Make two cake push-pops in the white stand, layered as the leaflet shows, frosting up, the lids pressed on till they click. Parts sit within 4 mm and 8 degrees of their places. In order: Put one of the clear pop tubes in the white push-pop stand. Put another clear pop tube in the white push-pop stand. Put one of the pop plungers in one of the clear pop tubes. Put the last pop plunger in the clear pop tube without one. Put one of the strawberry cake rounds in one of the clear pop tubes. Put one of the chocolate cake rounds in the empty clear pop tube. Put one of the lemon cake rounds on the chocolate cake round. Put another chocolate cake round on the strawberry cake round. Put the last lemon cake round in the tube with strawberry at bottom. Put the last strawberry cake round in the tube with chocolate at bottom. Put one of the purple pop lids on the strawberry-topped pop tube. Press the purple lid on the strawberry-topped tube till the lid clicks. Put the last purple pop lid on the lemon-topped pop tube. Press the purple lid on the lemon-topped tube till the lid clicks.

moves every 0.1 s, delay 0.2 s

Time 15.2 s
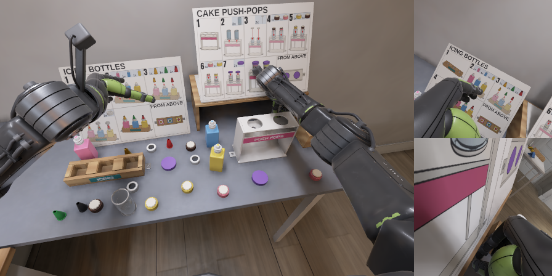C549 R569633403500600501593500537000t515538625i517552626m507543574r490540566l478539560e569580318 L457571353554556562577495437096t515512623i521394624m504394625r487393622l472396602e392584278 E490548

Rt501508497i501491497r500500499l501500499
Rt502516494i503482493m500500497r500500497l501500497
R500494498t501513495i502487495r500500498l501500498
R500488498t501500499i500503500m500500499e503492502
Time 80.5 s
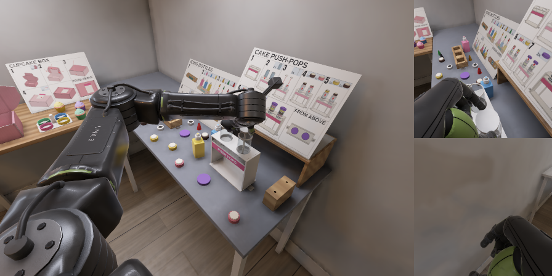C538 R665591249523579557593500463026t515518624i515575626m506543574r490540566l479539559e610568157 L532597388541586529558500419022t515478624i515429625m507455563r490458556l478458551e450555349 E542538

L499504500
hold
L499499499
hold
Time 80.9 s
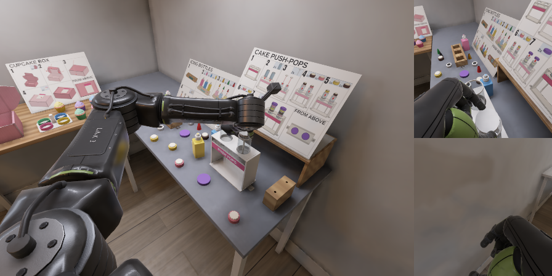C538 R665591249523579557593500463026t515518624i515575626m506543574r490540566l479539559e610568157 L532599388541586529558500419022t515478624i515429625m507455563r490458556l478458551e450556349 E542538

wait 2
Lt500493499i501507499
Lt499500500i500501500
Lt500502500i500498500
Lt500504500i500496500
Lt501508500i500492500m500501503r500501502l500501501
Li501492500m500501507r500503503l500500503
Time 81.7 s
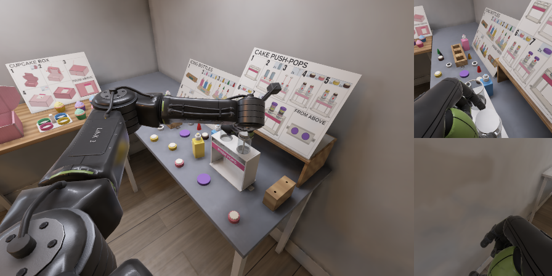C538 R665591249523579557593500463026t515518624i515575626m506543574r490540566l479539559e610568157 L532599388541586529558500419025t514481624i514426625m507455563r490458556l478458551e450556349 E542538

Lt501505500i501495500m500502507r500502506l500501503
Lt500501500m500501507l501502506
Lm500500505r500500503
Lr500500502l500500503
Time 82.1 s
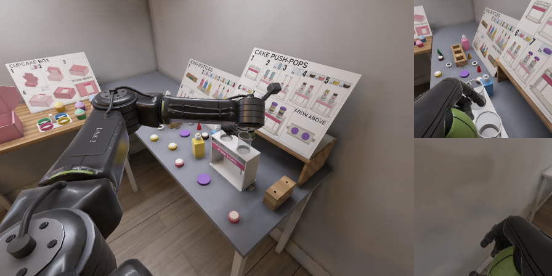C538 R665591249523579557593500463026t515518624i515575626m506543574r490540566l479539559e610568157 L532599388541586529558500419035t515488624i515419625m507457570r490460561l478459555e450556349 E542538

Lr500500502l500500502
Lr500500502
Lr500500502
Lr500500502
Ll501500501
L496494499t500504500i499497500
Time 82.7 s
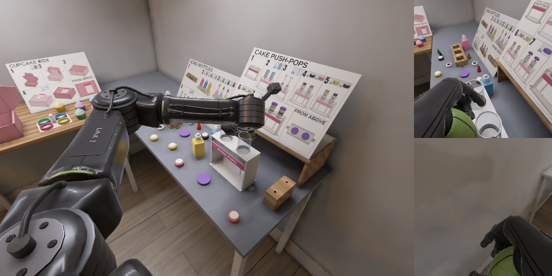C538 R665591249523579557593500463026t515518624i515575626m506543574r490540566l479539559e610568157 L532599388541586529558500419035t515487624i515419625m507456574r490460565l478461559e450556349 E542538

L490484497501499499500
L480487495501497499500t500503500i500497500
L467503492501496498500
L458518489502495498500e465506491
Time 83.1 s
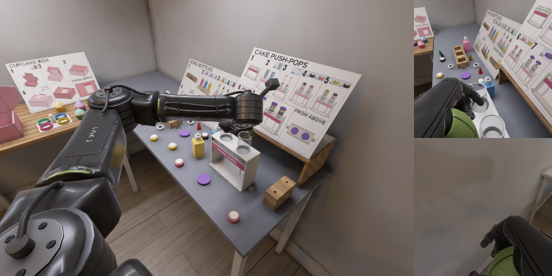C538 R665591249523579557593500463026t515518624i515575626m506543574r490540566l479539559e610568157 L528595387541586531560500420039t515491624i515416625m507456574r490460566l479461560e446555349 E542538

L456524489502494498500e465506489
L457526490502494498500e467508487
L458527491502494498500e467507486
L458527494502494498500
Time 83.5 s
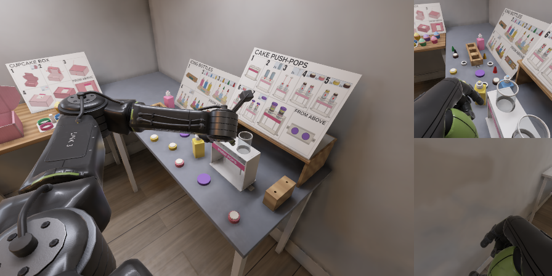C538 R665591249523579557593500463026t515518624i515575626m506543574r490540566l479539559e610568157 L510605383541583537566501425040t515491624i515416625m507456574r490460566l479461560e431559344 E542538

L459528498502494498500
L460528505502494498500
L461529512502494498500
L462528518502494498500
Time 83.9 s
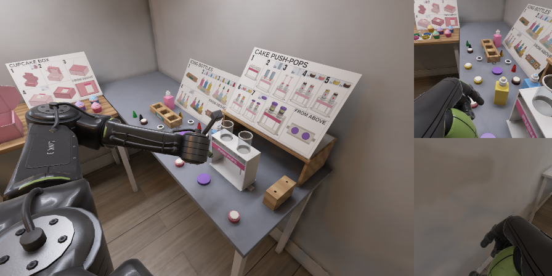C538 R665591249523579557593500463026t515518624i515575626m506543574r490540566l479539559e611568158 L492617383540581544573501431040t515491624i515416625m507456574r490460566l479461560e418560337 E542538

L464528520502494498500
L466527521502495498500
L467525521502495498500
L471522518502495498500
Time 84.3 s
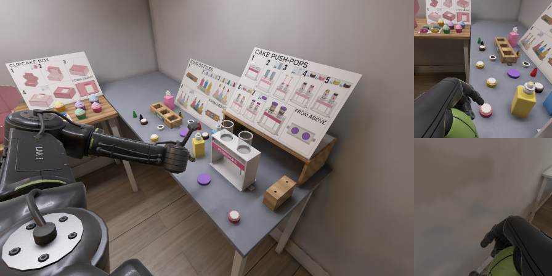C538 R665591249523579557593500463026t515518624i515575626m506543574r490540566l479539559e611568158 L477629392539578549578500438040t515491624i515416625m507456574r490460566l479461560e412561333 E542538

L476519515501496499500
L483512510501497500500
hold
L499500500
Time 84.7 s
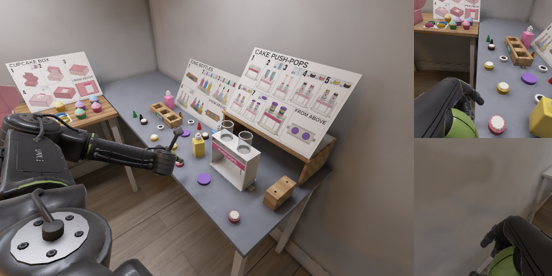C538 R665591249523579557593500463026t515518624i515575626m506543574r490540566l479539559e611568158 L466638399537576553582500443040t515491624i515416625m507456574r490460566l479461560e411562332 E542538

L500499499
hold
hold
hold
L500498499
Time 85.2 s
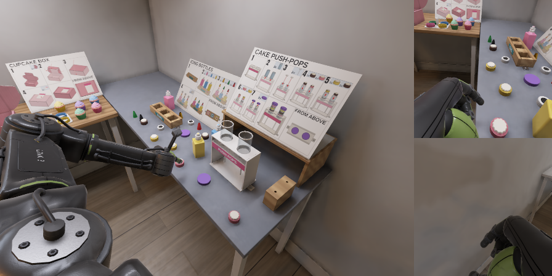C538 R665591249523579557593500463026t515518624i515575626m506543574r490540566l479539559e611568158 L466638399537576553582500443040t515491624i515416625m507456574r490460566l479461560e411562332 E542538

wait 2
L500499499
hold
L501500500t500496500i500505500
L503506507500500499500t500495500
L506513514t500496500
L507518517t500495500i500504500
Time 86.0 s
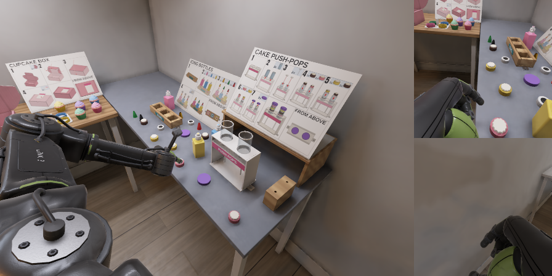C538 R665591249523579557593500463026t515518624i515575626m506543574r490540566l479539559e611568158 L466639400537576554582500443037t515489624i515418625m507456574r490460566l479461560e413563333 E542538

L506519516t500501500i500501500
L504518511t500501500i500499500
L502517505
L501514502i500499500
